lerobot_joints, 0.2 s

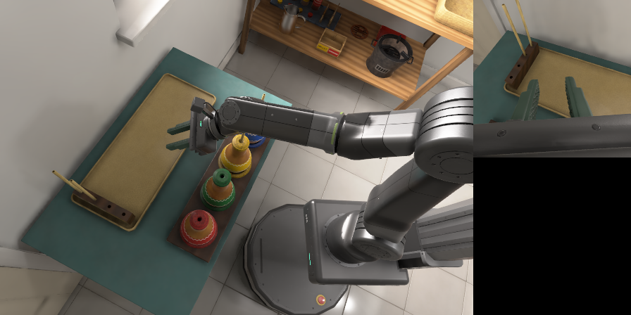R joints 24 24 90 53 25 113, 604 -205 298, 79 2 -61, 3 -100 1, 32. Torso joints 483. Base. Camera 524 130 991, -11 -39 -91, -99 -1 13
{"j1.pos": 24.2, "j2.pos": 24.5, "j3.pos": 89.8, "j4.pos": 52.7, "j5.pos": 25.3, "j6.pos": 112.9, "grip.pos": 29, "t1.pos": 483.1, "forward.pos": 0.0, "left.pos": 0.0, "turn_left.pos": 0.0}

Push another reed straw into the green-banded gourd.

{"j1.pos": 19.7, "j2.pos": 28.1, "j3.pos": 83.9, "j4.pos": 48.4, "j5.pos": 25.5, "j6.pos": 118.1, "grip.pos": 29, "t1.pos": 483.1, "forward.pos": 0.1, "left.pos": 0.1, "turn_left.pos": 0.0}
